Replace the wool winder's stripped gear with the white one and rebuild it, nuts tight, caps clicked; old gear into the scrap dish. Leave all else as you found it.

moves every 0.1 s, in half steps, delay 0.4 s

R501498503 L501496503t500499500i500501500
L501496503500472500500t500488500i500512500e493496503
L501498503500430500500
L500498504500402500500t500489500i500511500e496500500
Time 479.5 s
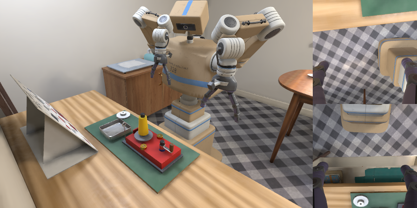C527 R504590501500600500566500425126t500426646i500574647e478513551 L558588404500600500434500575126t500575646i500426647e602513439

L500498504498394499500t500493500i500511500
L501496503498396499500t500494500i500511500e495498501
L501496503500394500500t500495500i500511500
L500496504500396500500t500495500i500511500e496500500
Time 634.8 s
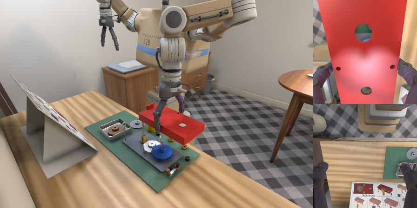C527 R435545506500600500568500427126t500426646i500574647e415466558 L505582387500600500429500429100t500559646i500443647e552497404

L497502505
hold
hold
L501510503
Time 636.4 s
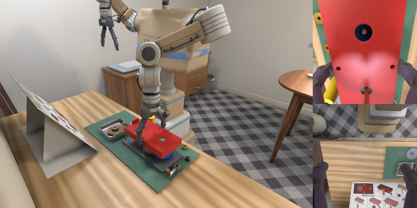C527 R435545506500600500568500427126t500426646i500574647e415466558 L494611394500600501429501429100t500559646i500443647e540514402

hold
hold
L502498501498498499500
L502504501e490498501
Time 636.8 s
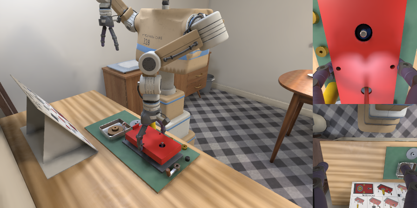C527 R435545506500600500568500427126t500426646i500574647e415466558 L494614394500600500429500430100t500559646i500443647e539516402

L501508503
L500508504
L501508503
L501510503
L501510503
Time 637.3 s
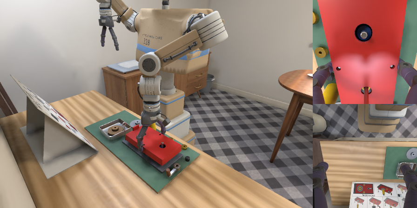C527 R435545506500600500568500427126t500426646i500574647e415466558 L494616394500600500430500429100t500559646i500443647e538515402

L501504503
hold
hold
Lt500484501i500525500
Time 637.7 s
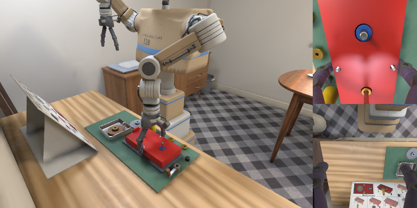C527 R435545506500600500568500427126t500426646i500574647e415466558 L494619394500600500430500429100t500559646i500443647e538517402

L501498503t500495501i500508501
Lt500501500i500499500
L501496503t500503500i500497500
Lt500505500i500495500
Lt500508500i500491500
Lt500505500i500493500
hold
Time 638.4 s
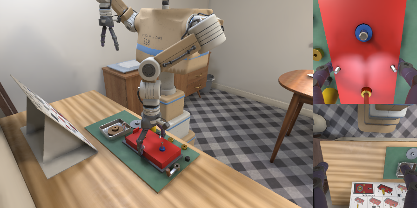C527 R435545506500600500568500427126t500426646i500574647e415466558 L494619394500600500430500429104t500562646i500441647e538518402

hold
Lt500499500i500501500
L501492503
L501466503
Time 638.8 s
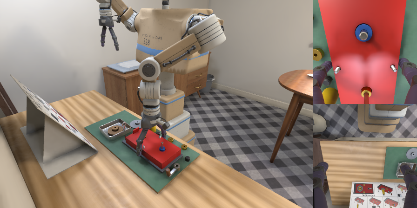C527 R435545506500600500568500427126t500426646i500574647e415466558 L494619394500600500430500429119t500568646i500432647e538518402

L501442503
L501458503
L501482503
hold
hold
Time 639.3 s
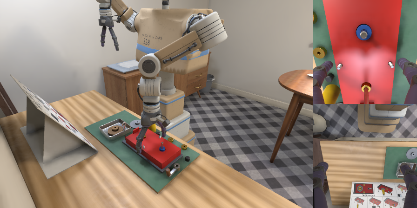C527 R435545506500600500568500427126t500426646i500574647e415466558 L494613394500600500430500429117t500567646i500433647e539514402

L520482505500482500500t500494500i500506500
L542470507500464500500t500488500i500512500
L559474508500448500500i500512500
L566486507500440500500t500492500i500512500
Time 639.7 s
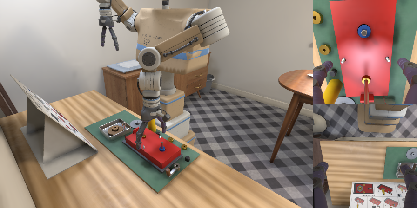C527 R435545506500600500568500427126t500426646i500574647e415466558 L494611394500600500430500429117t500567646i500433647e540513402

L570496508500436500500t500495500i500512500
L569500509500436500500t500495500i500512500e564508499
L571506510501436498500t500507500i500512500e564508502
L568510511501438498500i500512500e561512504
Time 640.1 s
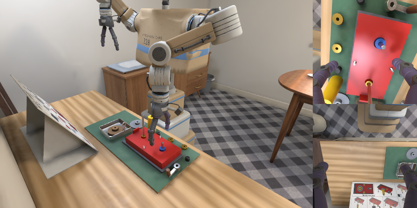C527 R435545506500600500569500427126t500426646i500574647e415466558 L505607395500600499460499408093t500556646i500446647e553512400

L558518509500448500500i500512500e548516506
L545520506500460500500i500512500
L523514505501478498500t500489500i500505499
Lt500470499i500524493
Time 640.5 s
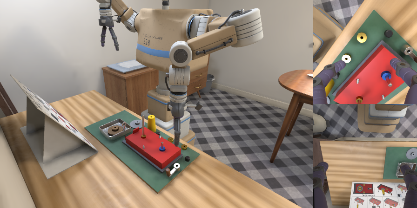C527 R435545506500600500568500427126t500426646i500574647e416467558 L520609396500600499507499400082t500559646i500461647e568514400

L499496502500500500500t500483500i500504500
Lt500489499
L501496503t500489500i500493503
hold
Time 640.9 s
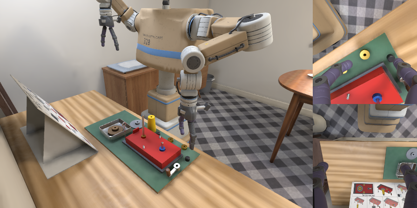C527 R435545506500600500568500427126t500426646i500574647e415466558 L526612397500600500526500403058t500549647i500474645e573516401

Lt500491500i500502500
Lt500485496i500525491
Lt500498500i500499500
Lt500501501
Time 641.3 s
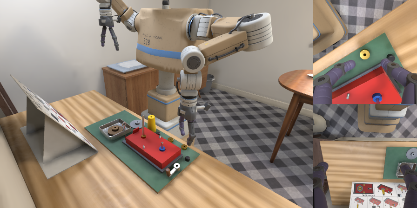C527 R435545506500600500568500427126t500426646i500574647e415466558 L527612397500600500525500403040t500531646i500475646e573516401

hold
hold
hold
hold
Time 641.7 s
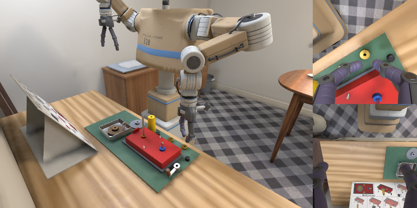C527 R435545506500600500568500427126t500426646i500574647e415466558 L526612397500600500525500403027t500525645i500481645e573516401

L501512503
L501526503
L501538503
L498540503
L499534502499498502500
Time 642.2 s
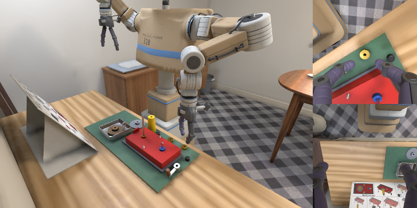C527 R435545506500600500568500427126t500426646i500574647e415466558 L526612397500600500525500403035t500526646i500475646e573517401

L501520503
L502508504
L501500503
hold
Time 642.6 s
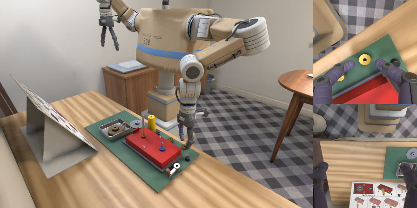C527 R435545506500600500568500427126t500426646i500574647e415466558 L526621397500600500526500403035t500526646i500474646e570521400

hold
Lt500495500i500504500
hold
Lt500495500i500504500
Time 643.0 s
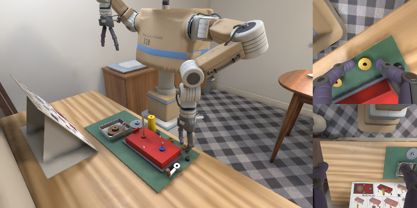C527 R435545506500600500568500427126t500426646i500574647e415466558 L526623397500600500526500403035t500526646i500474646e570522400

Lt500495500i500504500
Lt500495500i500504500
Lt500495500i500504500
Lt500499500i500501500
Lt500496498i500505498
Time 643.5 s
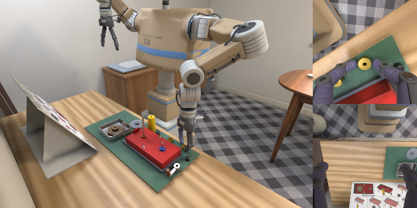C527 R435545506500600500568500427126t500426646i500574647e415466558 L526623397500600500526500403025t500520646i500479646e570522400

Lt500493497i500510497
hold
Li500510497
hold
hold
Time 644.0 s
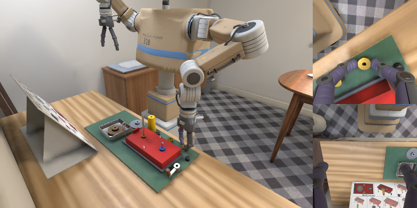C527 R435545506500600500568500427126t500426646i500574647e415466558 L526623397500600500526500403020t500517646i500480646e570522400

L501488503
L498476503
L488446500500504500500
L474420493500508500500
L449420488501514498500
L423432481501520498500
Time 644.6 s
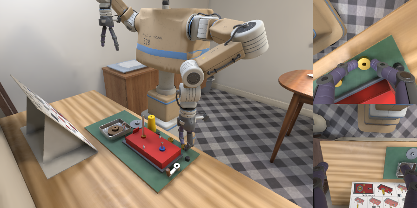C527 R435545506500600500568500427126t500426646i500574647e415466558 L526622397500600500526500403020t500517646i500481646e571521401

L407454476501524498500
L401476475498526499500
L396496474498526499500
L398508475500526500500
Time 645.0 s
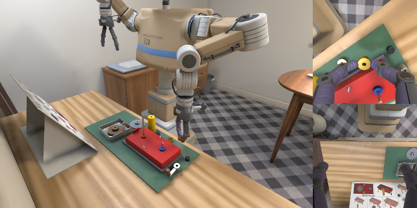C527 R436545506500600500568500427126t500426646i500574647e415466558 L518607394500600500518500402020t500517646i500481646e563513400

L421518480499522502500
L447522487497516501500
L474516493
hold
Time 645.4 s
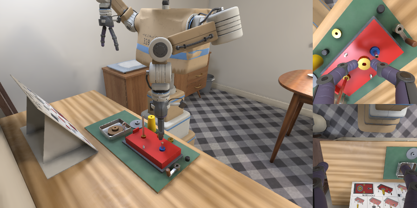C527 R435545506500600500568500427126t500426646i500574647e415466558 L496604388501600501499501400020t500517646i500481646e540513402

hold
L501496503499500502500
L501498503499500502500
L501504503499500502500
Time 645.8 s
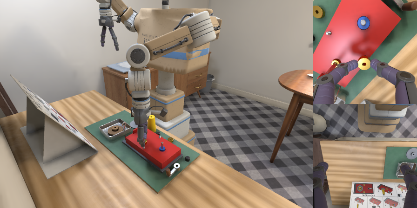C527 R435545506500600500569500427126t500426646i500574647e415466558 L486608386501600501489501401020t500517646i500481646e531516404

L502510504499500502500
L502510504
L503508502
L501508503
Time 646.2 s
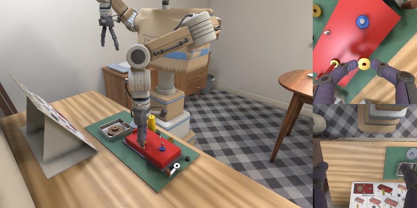C527 R435545506500600500568500427126t500426646i500574647e415466558 L486608386500600500489500401020t500517646i500481646e532516404

L501506503
L501504503
L501502503499504502500
L501498503499522502500
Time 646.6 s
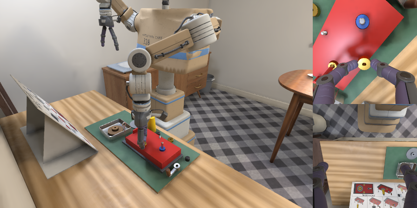C527 R435545506500600500568500427126t500426646i500574647e415466558 L486611386500600500489500401020t500517646i500481646e532518404

L501498503500544500500
L501498503500564500500
L501498503500574500500
L501498503500578500500
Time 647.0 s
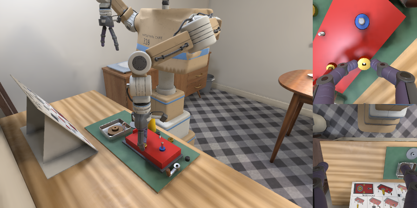C527 R435545506500600500568500427126t500426646i500574647e415466558 L486613386499600499486499401020t500517646i500481646e532518404

L501498503500576500500e492502502
L501498503500548500500
hold
hold
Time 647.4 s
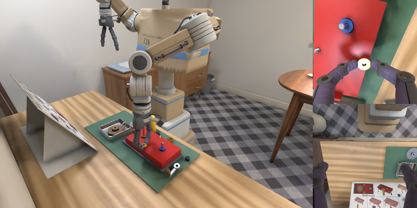C527 R435545506500600500568500427126t500426646i500574647e415466558 L486613386499600500441500419020t500517646i500481646e531516405

hold
L503498502500500500500t500497499i500505498
Lt500500499i500501500
Lt500502500i500498500
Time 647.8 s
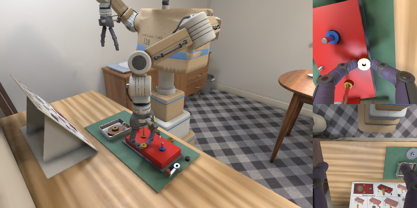C527 R435545506500600500568500427126t500426646i500574647e415466558 L486613386499600501420500440020t500517646i500481646e530516405

Lt500503500i500496500
L501498503
Li500498500
Lt500502500i500500501
L501498505498500499500t500502500
L487498506
L458496503
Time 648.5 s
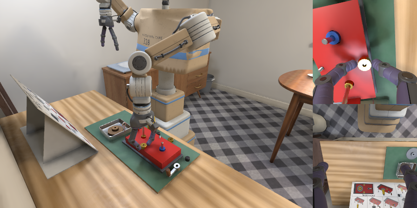C527 R435545506500600500568500427126t500426646i500574647e415466558 L486613386500600501420500440027t500521646i500477646e531516405

L462496500i500500499
L497496501i500505498
L523498493i500508498
L529496483i500508498
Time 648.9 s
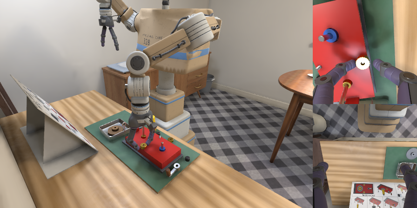C527 R436545506500600500568500427126t500426646i500574647e415466558 L482613386500600500420501440033t500523646i500473648e526517407

L520496470i500509498
L505496465i500510497
L514498488i500511497e508512495
L548498529i500512497e563500473
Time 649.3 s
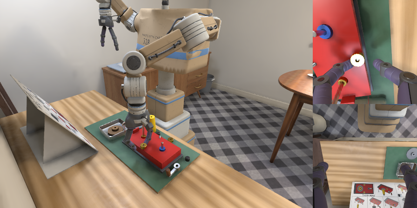C527 R435545506500600500568500427126t500426646i500574647e415466558 L484613385500600500420500440034t500523646i500472648e527517406

L550496545i500509498e567496475
L512494526i500499501
L482496517i500495502
L472496527
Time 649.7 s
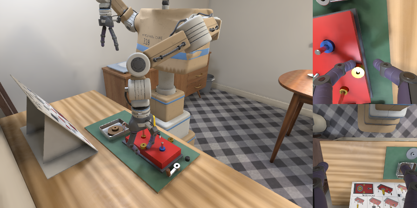C527 R435545506500600500568500427126t500426646i500574647e415466558 L489613383500600500420500440026t500523646i500481645e533518403

L480496537t500495499
L499496539500502500500t500493498
L490498517t500492498
L457500474t500491498
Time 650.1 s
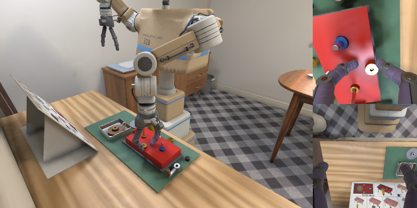C527 R435545506500600500568500427126t500426646i500574647e415466558 L488613387500600500421500439032t500528647i500479646e534518403

L454498460t500494499
L489496479t500501501
L521496489t500503501
L530496478
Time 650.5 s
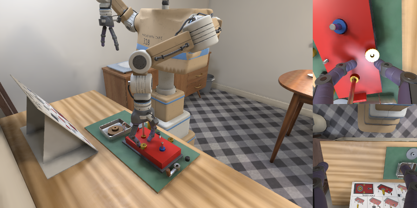C527 R436545506500600500569500427126t500426646i500574647e416466558 L483613389500600500420500440026t500521645i500478647e529519405

L521498469t500502500i500505498
L505498465i500508498
L516498489i500510498
L549496532i500511498
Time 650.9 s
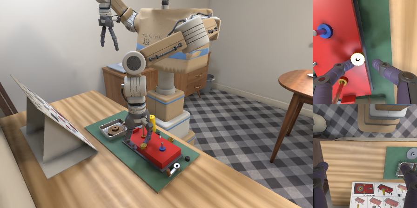C527 R435545507500600500568500427126t500426646i500574647e415466558 L484613385500600500420500440033t500522646i500472648e528519405

L552494546
L514494527i500499500
L481498516
L470498526t500496499
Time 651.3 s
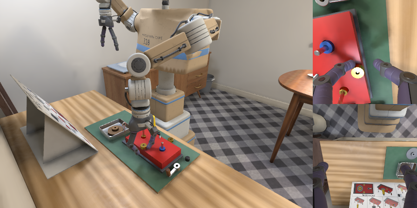C527 R435545506500600500568500427126t500426646i500574647e415466558 L489613383500600500420500440027t500523646i500479646e534519403

L480496537t500495499i500498501
L498498541t500493499
L490498517t500492498
L456500476t500491498
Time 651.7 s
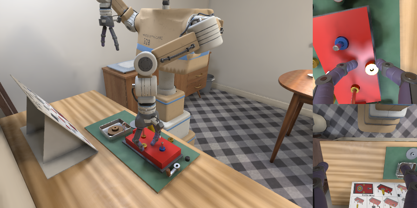C527 R435545506500600500568500427126t500426646i500574647e415466558 L488613387500600499420499439032t500528647i500479646e534518403

L454498460
L489496479t500501501
L521496489t500503501i500502499
L531498479
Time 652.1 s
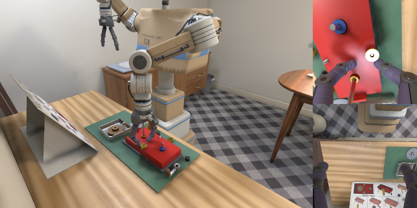C527 R436545506500600500569500427126t500426646i500574647e416466558 L483613389500600500420500440027t500521645i500478647e529519405

L521496469t500502500i500506498
L505496465i500508498
L513498489i500509498
L547498531i500510498
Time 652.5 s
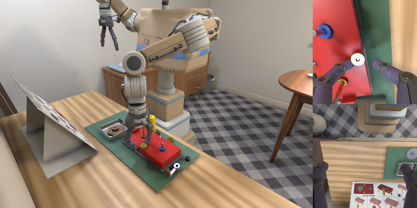C527 R435545507500600500568500427126t500426646i500574647e415466558 L484613385500600500420500440033t500522646i500472648e528520405

L550494545
L511494528i500499500
L481498516i500497501
L472498527t500496499
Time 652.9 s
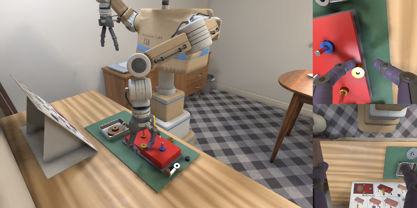C527 R435545506500600500568500427126t500426646i500574647e415466558 L489613383500600500420500440027t500523646i500479646e534519403

L482496538i500498501
L499496539t500493498
L491498515i500499500
L457500474t500491498
